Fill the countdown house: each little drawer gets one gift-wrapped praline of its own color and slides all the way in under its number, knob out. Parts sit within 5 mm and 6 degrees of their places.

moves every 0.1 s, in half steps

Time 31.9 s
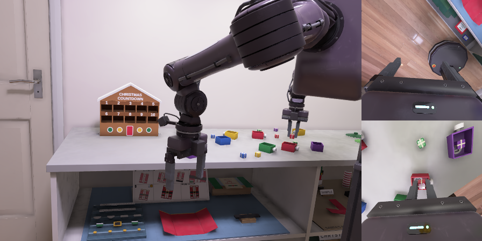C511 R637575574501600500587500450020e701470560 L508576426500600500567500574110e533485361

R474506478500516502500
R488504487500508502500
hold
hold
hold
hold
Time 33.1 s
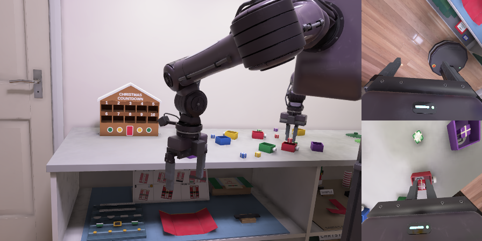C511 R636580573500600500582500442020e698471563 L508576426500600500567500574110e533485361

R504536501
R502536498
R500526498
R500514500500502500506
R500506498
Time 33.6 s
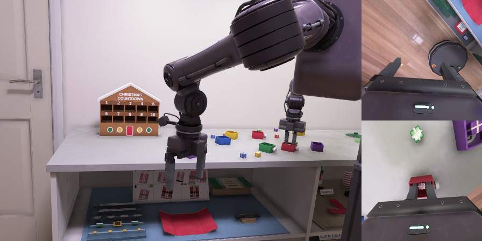C511 R636588573500600500581499442020e694473565 L508576426500600500567500574110e533485361

hold
hold
hold
hold
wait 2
R502482500
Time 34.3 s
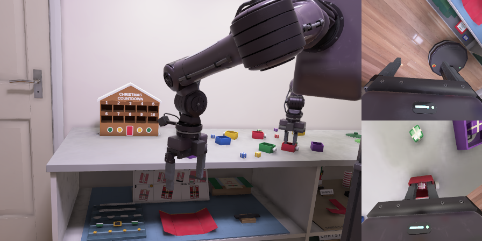C511 R636588573500600500581499441026e694473565 L508576426500600500567500574110e533485361

R502466500
R502456498
R502454498502498500510
R505460505500494500500
R513470517500488500500
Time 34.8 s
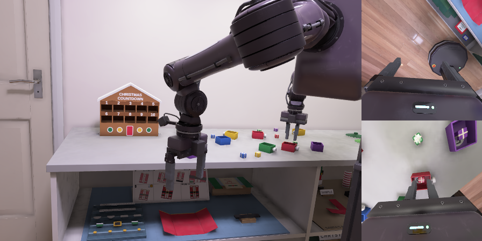C511 R637577574500600500582500443031e699470561 L508576426500600500567500574110e533485361

R523482534500480500500
R533492546500472500500e516502485 Le497498503
R540498552500466500500
R539502555500464500500
R540508554500464500500
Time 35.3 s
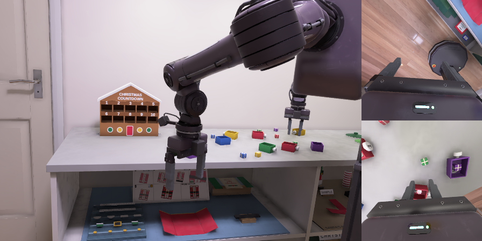C511 R645575586500600500595500467036e703470558 L508576426500600500567500574110e533485361

R536510551500468500500
R527510535500476500500
R516506520502484500500
R509502508
hold
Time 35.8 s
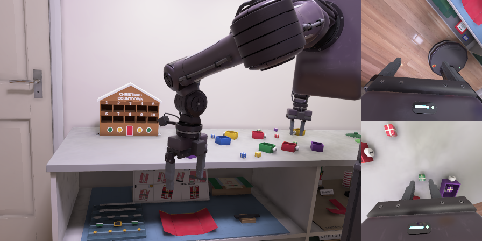C511 R651577595500600500599500487036e703470558 L508576426500600500567500574110e533485361

hold
hold
hold
R502518498
R503536497
R503544497
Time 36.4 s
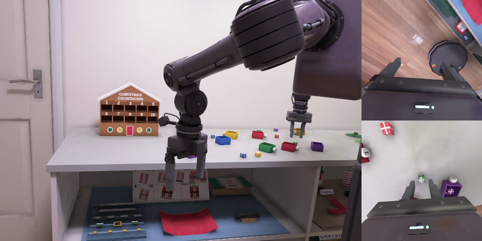C511 R652580595500600500599500486036e701470559 L508576426500600500567500574110e533485361

R500542498500500500481
R500532500
R502518498
hold
R500500498
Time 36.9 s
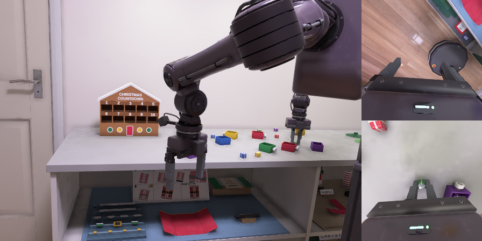C511 R652589595500600500599500487020e698471562 L508576426500600500567500574110e533485361

hold
hold
hold
hold
R500482500
R498464498
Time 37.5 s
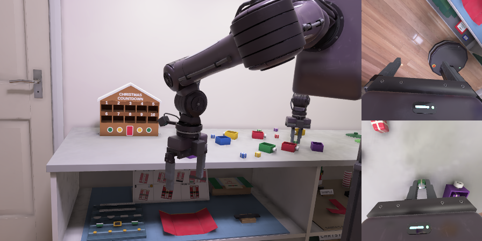C511 R651586595500600500599500487020e698471562 L508576426500600500567500574110e533485361

R492454490500504500500
R479448483500508500500
R460450469500516500500
R442458457500524500500
R429472450500528500500
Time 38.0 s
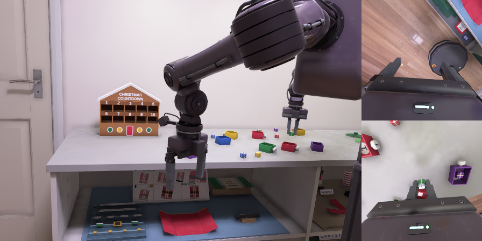C511 R641574587500600500596500472020e701470560 L508576426500600500567500574110e533485361

R424486447500530500500
R424494445500532500500
R426498445498532500500
R424502443498530500500e435510545
R426506443500530500500e425506545
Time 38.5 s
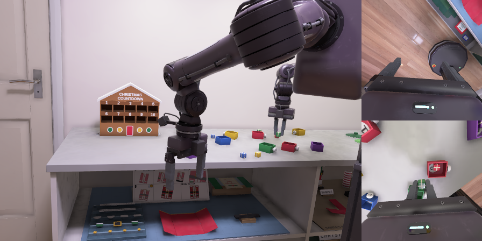C511 R621573574501600500585499448020e687472570 L508576426500600500567500574110e533485361

R429510448500530502500
R436512454500528502500
R453510463500520500500
R472506480500512500500
R490502492
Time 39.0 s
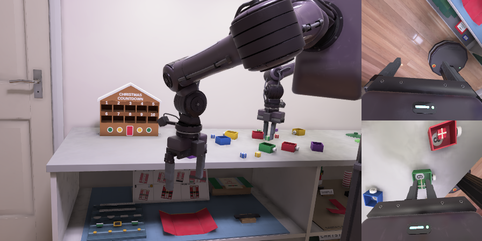C511 R605576563500600500572500431020e671475578 L508576426500600500567500574110e534485361

hold
R502498498
hold
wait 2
R502500500500502500500
hold
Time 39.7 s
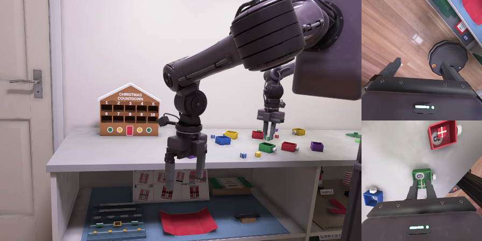C511 R605576563500600500572500430020e670475578 L508576426500600500567500574110e534485361

hold
hold
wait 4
R509518504500504500500
R515538505500508500500
R512546503
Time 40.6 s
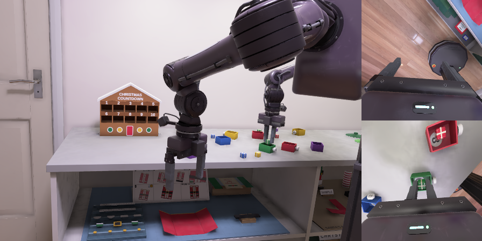C511 R607582564501600500569499427020e670476578 L508576426500600500567500574110e534485361

R504544501
R500532500
R500518498502502500506
hold
R502500498500500502500
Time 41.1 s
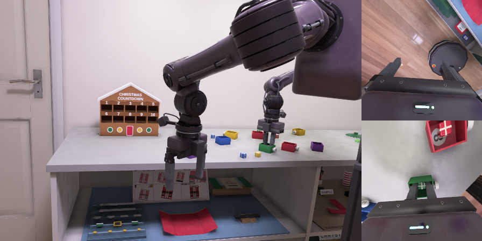C511 R607588564500600500568500427025e668479578 L508576426500600500567500574110e534485361

hold
hold
hold
R502482500
R502466500
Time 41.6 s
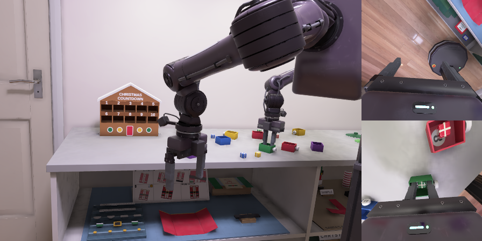C511 R607585564500600500568500427026e670479578 L508576426500600500567500574110e534485361

R502456498
R502454500500500500510
R508460512500496498500
R514466528500490500500
R526476549500484500500
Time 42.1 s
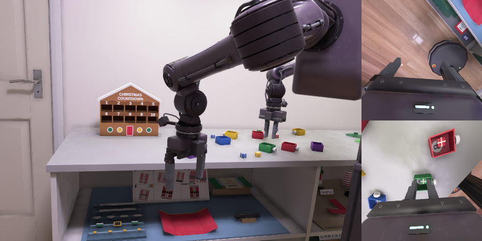C511 R609575568500600500572500431029e675475576 L508576426500600500567500574110e534485361

R538484572500478500500
R543490585500472500500
R546492592500470500500
R546496592500470500500
R546498592500470500500
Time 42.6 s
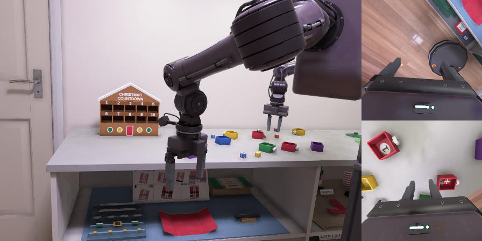C511 R621573592500600500588500452036e684472572 L508576426500600500567500574110e534485361

R546500592500472500500e504492501
R546504590502470500500e493494505
R546508592502470500500
R547512588500470500500
R543512585502472500500
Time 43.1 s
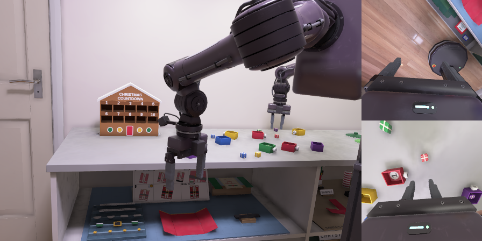C511 R634575618499600499598500479036e683472573 L508576426500600500567500574110e533485361

R539514576502474498500
R529510555500482498500
R517506534500490500500
R509502514502494500500
hold
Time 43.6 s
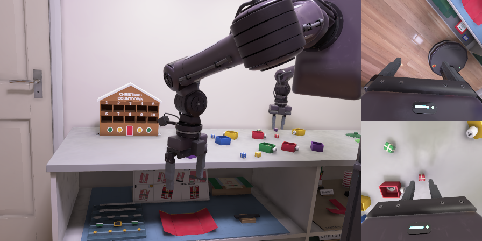C511 R639577630500600499600500491036e677473576 L508576426500600500567500574110e534485361

hold
hold
R500498500
hold
hold
hold
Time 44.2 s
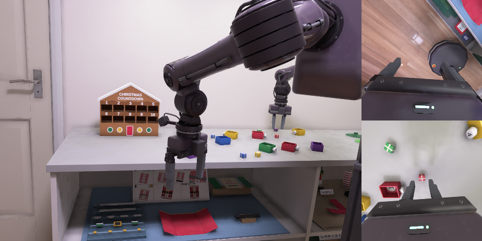C511 R639577630500600500600500491036e677473576 L508576426500600500567500574110e534485361

hold
hold
R501498496
hold
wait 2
R502516498
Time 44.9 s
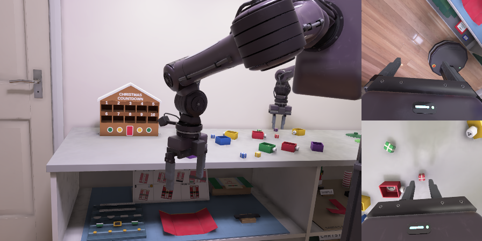C511 R639578629500600500600500491036e677473575 L508576426500600500567500574110e534485361

R503536497
R501546496
R500544498500500500481
R502530498
R502516498
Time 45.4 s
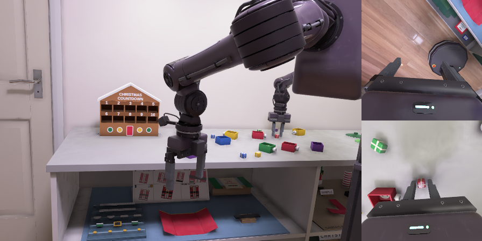C511 R640588629500600500600500491024e673477577 L508576426500600500567500574110e534485361

hold
hold
hold
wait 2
R500484498
R498466498
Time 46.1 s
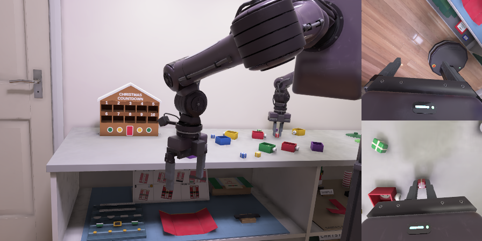C511 R639586629500600500600500491020e673477577 L508576426500600500567500574110e534485361

R487452495
R471446492500502500500e500476502
R442452485500506500500
R416462482500508500500
R404482479500508500500
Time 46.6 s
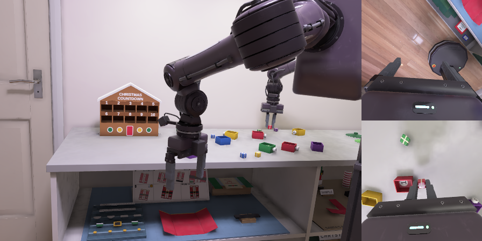C511 R627575627500600500599500487020e672472578 L508575426500600500567500574110e534485361

R408498480500508500500
R434506484500506500500
R461506490500504500500
R485502495
R497498497
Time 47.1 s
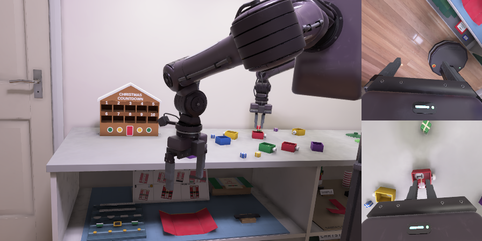C511 R611576623500600500598500483020e661474580 L508576426500600500567500574110e534485360

hold
hold
hold
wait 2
R504518501500504500500
R503538503
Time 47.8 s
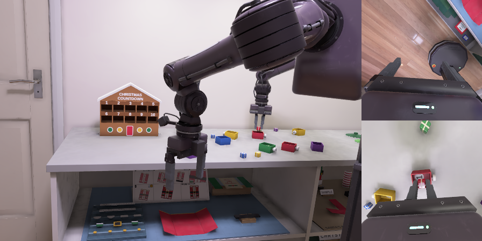C511 R611579624500600500598500481020e661475580 L508576426500600500567500574110e534485360

R504546501500502500500
R502542500
R500530498
R500516498502500502510
R500506498502500500506
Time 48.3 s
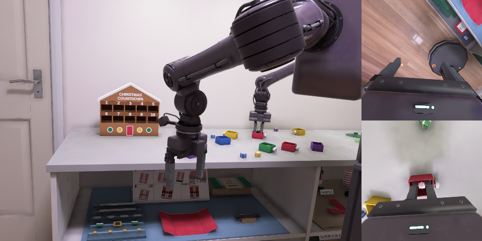C511 R611588624500600500598500480020e658479580 L508576426500600500567500574110e534485360

R502500498500500500500
hold
hold
hold
hold
hold
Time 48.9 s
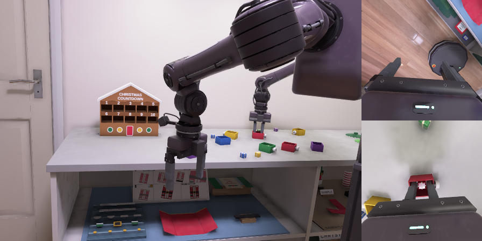C511 R611588624500600500598500481026e657479580 L508576426500600500567500574110e534485360

R500482498
R500464498
R502456498
R504454499500500500510
R509458506502496502500
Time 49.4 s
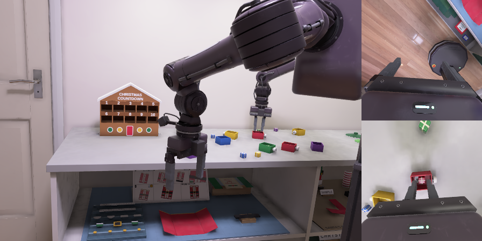C511 R612579624500600500598500480026e661476580 L508576426500600500567500574110e534485360

R517464518505490503500
R535474536511480506500
R549482549514470511500
R557488557518466512500
R560488562520464510500
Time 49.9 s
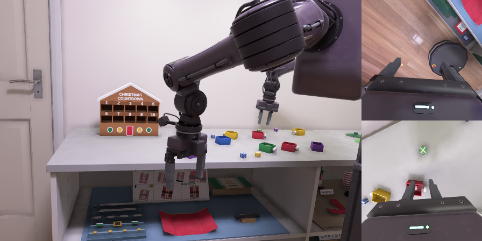C511 R622573635491599510600509503036e673473577 L508576426500600500567500574110e534485360

R562492563520462510500
R560496562523462509500
R562498563525464507500
R562500563525464507500e518498492
R560504562525466505500
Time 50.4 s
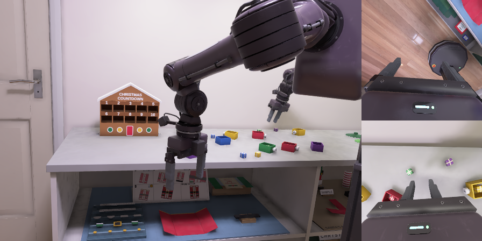C511 R639572653477594525591512540036e682472573 L508576426500600500567500574110e534485361

R558506564528466504500
R557512559528468504500
R552512552526472504500
R539508537518480500500
R522504521512488501500
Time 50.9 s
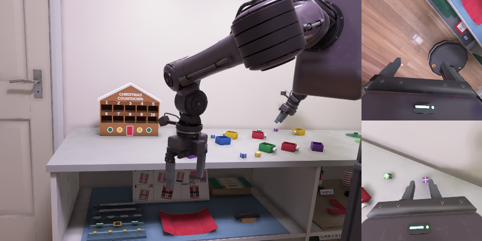C511 R653575669466586538576502565036e680477574 L508575426500600500567500574110e534485361

R509502508
R502498500502498500500
R500496498
hold
hold
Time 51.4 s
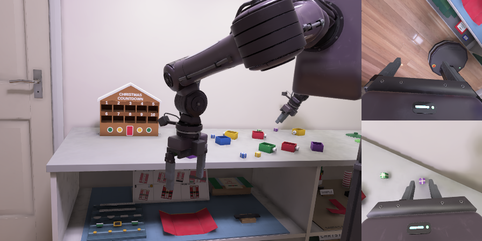C511 R654576670464585539574501567036e679478574 L508576426500600500567500574110e534485361

R492516509500502500500
R486536517502504500500
R485546513
R492542507500502498481
R498530500
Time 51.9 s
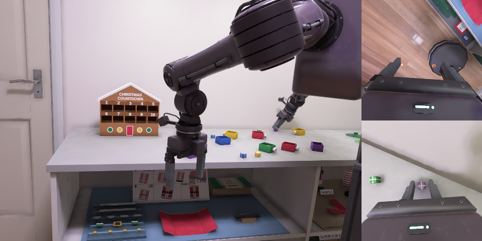C511 R652585673465585540575500566036e669488576 L508576426500600500567500574110e533485361

R501516496
hold
hold
R500498498
hold
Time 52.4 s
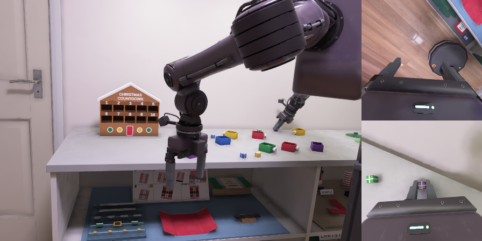C511 R652587673466585540576500565020e667491575 L508576426500600500567500574110e534485361

hold
hold
R500482498
R499464496
R490450488
R479448473
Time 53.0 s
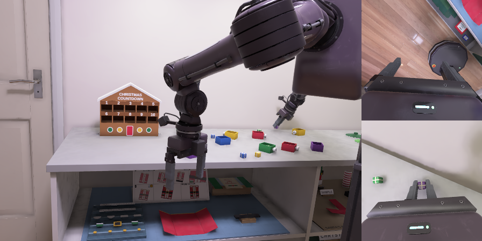C511 R651581673466585540576500565020e673483576 L508576426500600500567500574110e534485361

R459454452
R443464432
R431476422
R425486418
R424490418
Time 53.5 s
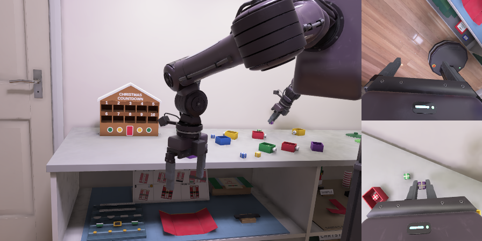C511 R635573655466585541576499565020e688473570 L508576426500600500567500574110e533485361

R426492417
R426494417500500502500
R428496417
R427494419
R427494419
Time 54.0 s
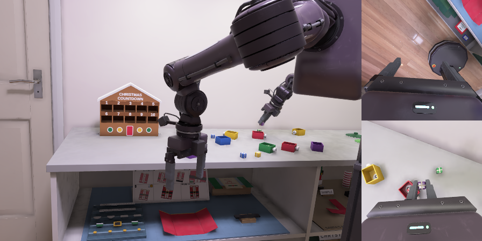C511 R615572633466585540576500565020e691472568 L508576426500600500567500574110e533485361

R425496418
R425496418e469500522
R427498419e462498525
R427496419
R430498417
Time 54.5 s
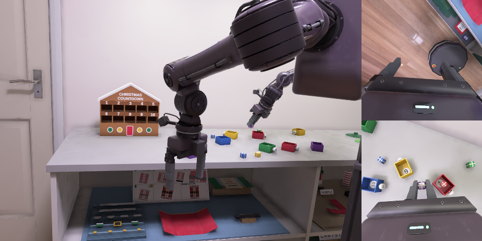C511 R594571610465585540576500565020e683473573 L508576426500600500567500574110e533485361

R429498419500502500500
R429498419
R429500419e416508527
R427500419e407508525
R427498419
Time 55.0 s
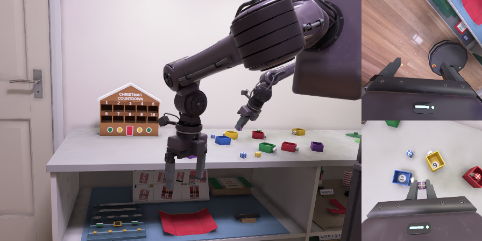C511 R574571588466585541576500564020e662475580 L508576426500600500567500574110e533485361

R429500419
R429502419
R429502419
R429502419e387524482
R429502421500502500500e385522471
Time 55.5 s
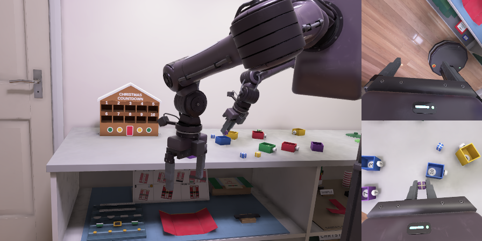C511 R555572567466585541576500565020e633482579 L508576426500600500567500574110e534485361

R429502421e392526462
R429504419e398526453
R429504419
R431502420
R431504420
